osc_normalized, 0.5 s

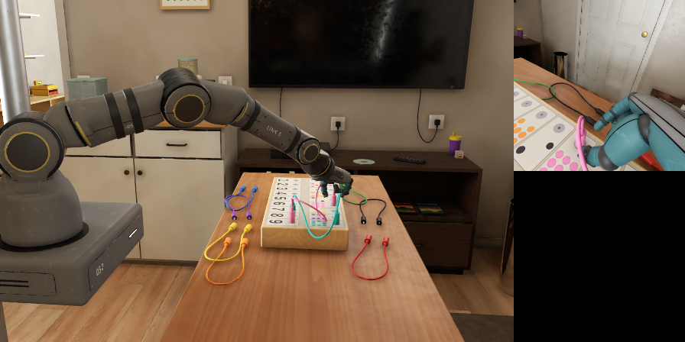R 588 429 92, -11 55 -83, 98 18 -1, 16, tips 15 20 104, 13 60 105, 6 36 59. Base. Camera 511 -736 465, -10 96 -26, 99 10 0

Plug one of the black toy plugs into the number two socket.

[-0.112, -0.089, 0.309, -0.493, -0.100, -0.005, 0.61, -0.007, 0.000, 0.001, 0.000, 0.000, 0.000, 0.000, 0.000, 0.007, 0.000, 0.000, 0.000]
